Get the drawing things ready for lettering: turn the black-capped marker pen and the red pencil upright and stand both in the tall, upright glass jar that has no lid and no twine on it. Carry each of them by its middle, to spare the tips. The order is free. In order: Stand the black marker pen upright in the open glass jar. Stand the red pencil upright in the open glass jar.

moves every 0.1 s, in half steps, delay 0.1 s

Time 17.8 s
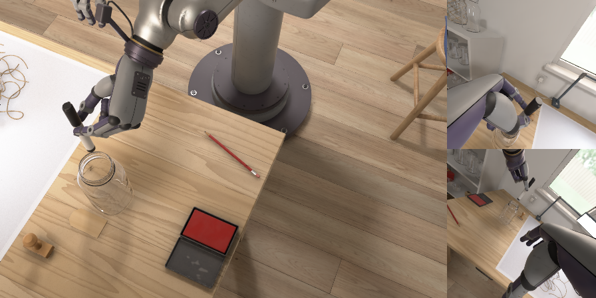C563 R443685433500600500465500407106t516488636i528615637m506616638r482616634 L443673347421560487473486595000t516464637i523437639m505468579r489472570

L500526491t503494499i499506498m500500501r500499501
L500512500i499505498m500500504r500499503
Lm500500506r500499505
Lm500499506r500500505
L500500500r500500504
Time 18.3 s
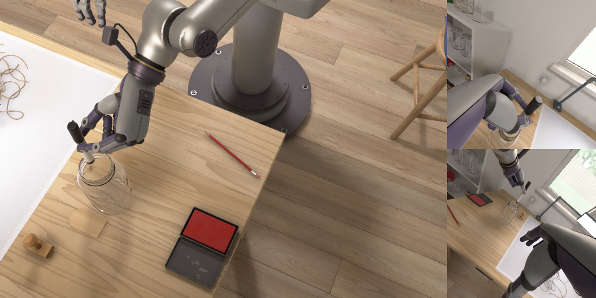C563 R443685433500600500465500407106t516488636i528615637m506616638r482616634 L444679344419556485470482594000t517464637i524436639m505468583r489471573

L500502500
L500510500
L502520499
L502536499
L500552500m500500502r500500501
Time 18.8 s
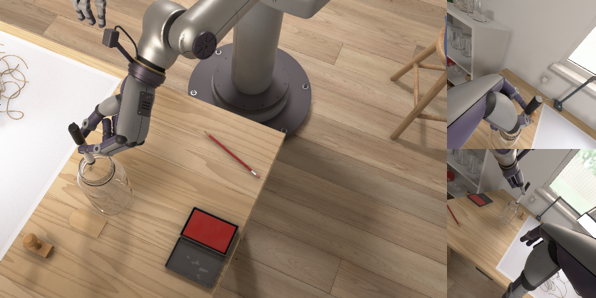C563 R443685433500600500465500407106t516488636i528615637m506616638r482616634 L444681344419556485470482594000t517464637i524436639m506467586r489471577

L500560500501498502500
L500558500
L498548501
L498540501
L500526500
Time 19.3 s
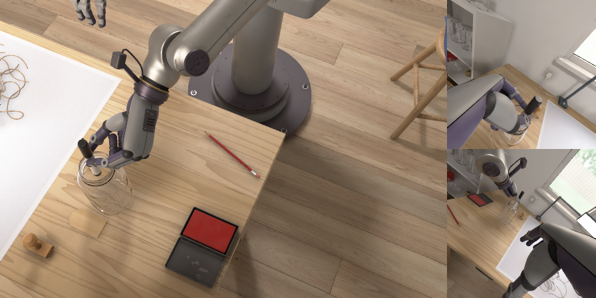C563 R443685433500600500465500407106t516488636i528615637m505616638r482616634 L444695344418555484470481593000t517464637i524436639m506467587r489471578

L500514500
L500508500
L500502500499500498500
L500500500
hold
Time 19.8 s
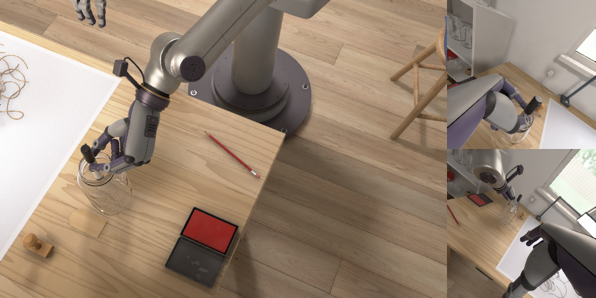C563 R443685433500600500465500407106t516488636i528615637m505616638r482616634 L444700344418555484470482593000t517464637i524436639m505467587r489471578

hold
L500504500
L500508500
L500508500t500494498
L500508500
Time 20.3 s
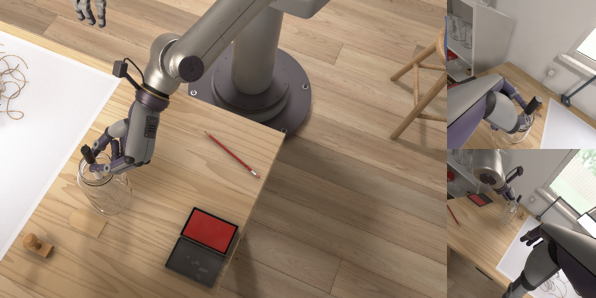C563 R443685433500600500465500407106t516488636i528615637m505616638r482616634 L443700344419556484469482593000t517464637i524436639m506467587r489471578

L500510500
L500510500
L500508500
L500508500
hold
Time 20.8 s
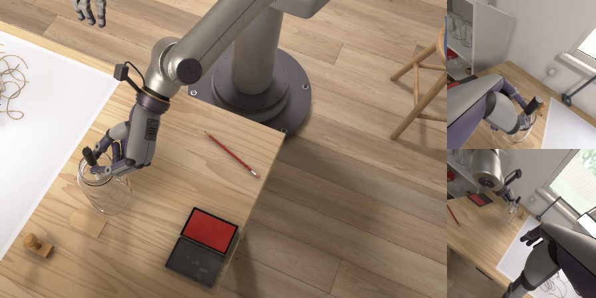C563 R443685433500600500465500407106t516488636i528615637m505616638r482616634 L443703344419556484469482593000t516464637i524436639m505467587r489471578

L500498500
hold
hold
hold
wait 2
L500498500t501497499i500503499
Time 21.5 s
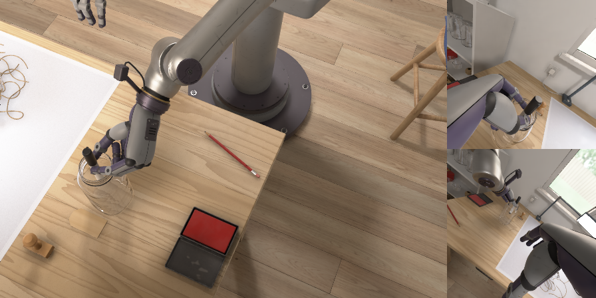C563 R443685433500600500465500407106t516488636i528615637m506616638r482616634 L444703344419556484469482593000t516464637i524436639m506467588r489471578

L500496500t500499500i500501500
Lt500501500i500499500
Lt500502500i500498500
Lt500502500i500498500
L500498500t500503500i500497500
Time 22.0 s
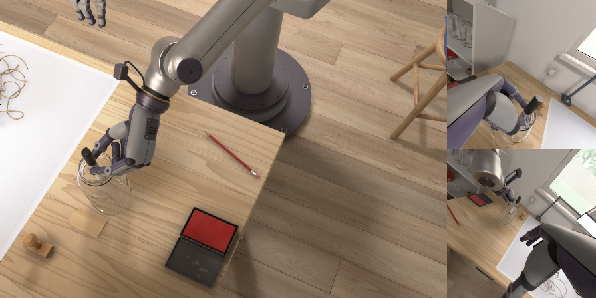C563 R443685433500600500465500407106t516488636i528615637m505616638r482616634 L443702344419556484469482593000t516465637i524434639m505467588r489471578

L500488500t500509500i501492500m500499504r500500504
L501476502t500517500i501488499m500498507r500499507
L501466502t500515500i501489499m500498508r500498507
L498466501t500505500m500498506r500498506
L500476500
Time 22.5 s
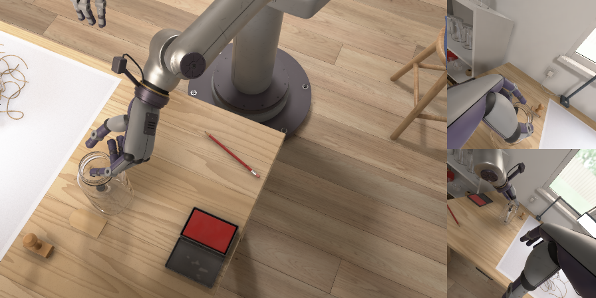C563 R443685433500600500465500407106t516488636i528615637m506616638r482616634 L444697344419556484469482593022t516481637i525421638m506465596r489470585

L500492500m500499502
Lr500500501
Lt500499500
hold
Lt500503501i500495502
Lt500513502i502484503
Lt500524501i502474501
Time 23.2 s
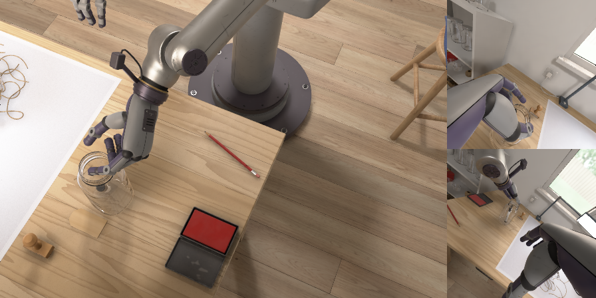C563 R443685433500600500465500407106t516488636i528615637m505616638r482616634 L443695344419556484469482593022t516480637i525418639m506464598r489469588

Lt500527498i502475498
Lt501519497i502483497
hold
Lt500504499
hold
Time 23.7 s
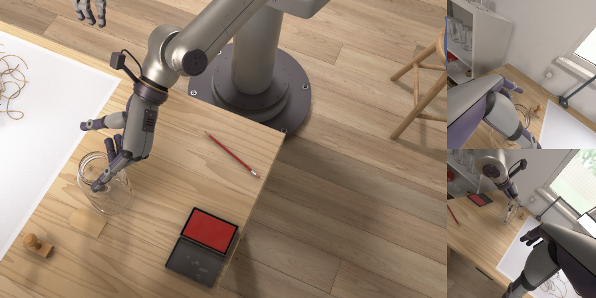C563 R443685433500600500465500407106t516488636i528615637m505616638r482616634 L443695344419556484469482593069t517511636i528386638m506464598r489469588

L500498500t500497501i500503501
L503488501499502498500t500491501i499508501
L507478506499504494500t500487501i499511501
L520488520498506481500t499488500i499511500
L531506537496512467500t499490499i499510499
L543528544496516456500t500491496i499509496
